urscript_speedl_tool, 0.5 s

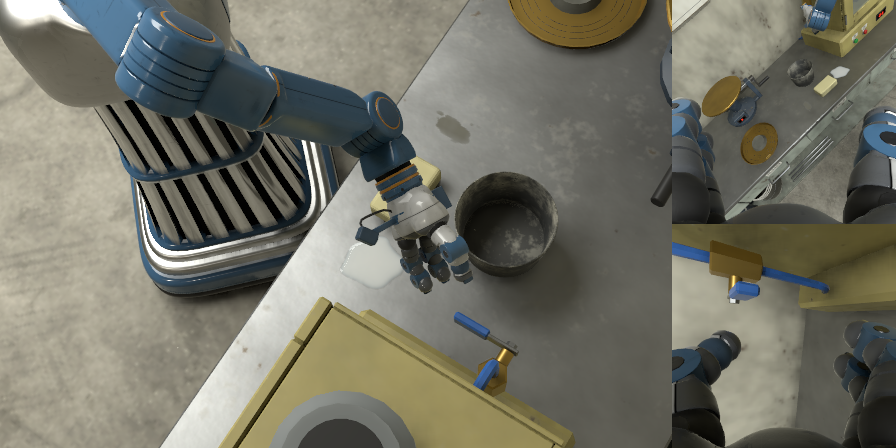R 2 1181 379, 43 38 -82, -39 90 21, 74, tips 0 -44 116, 15 53 117, -15 52 117. L -225 879 1094, 46 39 -80, -87 37 -32, 115, tips 0 72 116, 15 -71 117, -15 -71 117. Camera 1465, -11 93 35, 99 12 0

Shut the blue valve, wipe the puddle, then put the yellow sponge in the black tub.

speedl(in_tool([-0.050, 0.122, -0.101, 0.56, -0.52, -0.68]), a=5) # right
rq_move(66) # right
set_thumb([0.000, -0.027, -0.001]) # right
set_index([0.000, 0.000, 0.000]) # right
set_middle([0.000, 0.000, 0.000]) # right
speedl(in_tool([0.000, 0.000, 0.000, 0.00, 0.00, 0.00]), a=5) # left
rq_move(0) # left
set_thumb([0.000, 0.000, 0.000]) # left
set_index([0.000, 0.000, 0.000]) # left
set_middle([0.000, 0.000, 0.000]) # left
